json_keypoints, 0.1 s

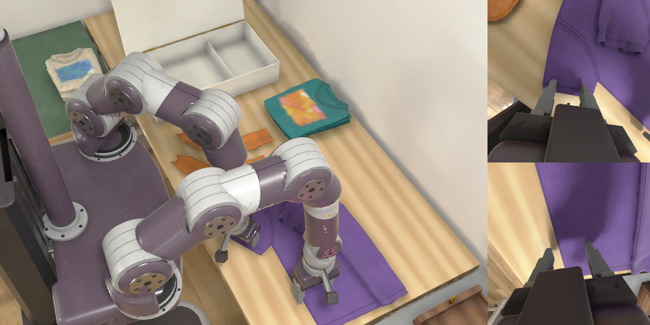R 424 -175 32, -1 0 -100, 99 10 -1, 63. L 326 20 32, 27 22 -94, 62 -78 -1, 47. Base. Camera 62 -740 1313, 20 60 -78, 95 -33 0
{"right": {"points": [425.2, -174.8, 151.7, 382.7, -179.2, 32.2, 465.0, -170.7, 31.3]}, "left": {"points": [293.7, -6.4, 144.4, 346.6, -6.6, 31.5, 304.9, 46.1, 32.0]}, "base": [0.0, 0.0, 0.000]}

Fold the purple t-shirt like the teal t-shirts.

{"right": {"points": [423.7, -172.6, 143.7, 381.4, -176.9, 24.1, 463.7, -168.4, 23.3]}, "left": {"points": [294.5, -6.9, 138.7, 347.4, -7.2, 25.9, 305.7, 45.5, 26.2]}, "base": [-0.1, 0.0, 0.000]}
